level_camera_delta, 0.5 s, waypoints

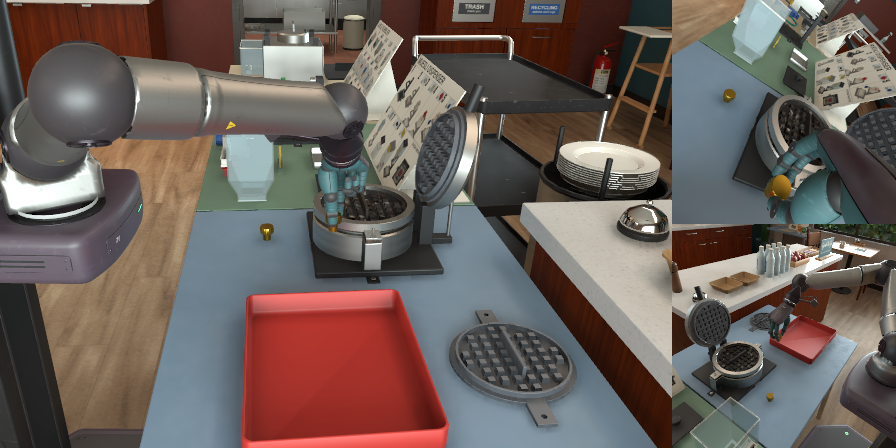R 5 436 936, 1 100 -1, 7 1 100, 19, tips 14 29 124, 24 63 126, 6 64 125, -10 43 56, -22 41 51. Base. Camera 581, 1 44 90, 100 -2 0

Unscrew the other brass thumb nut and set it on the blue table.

R465559478501595501485t503518494i498488496m500492497r500500500l501500500 B500500500
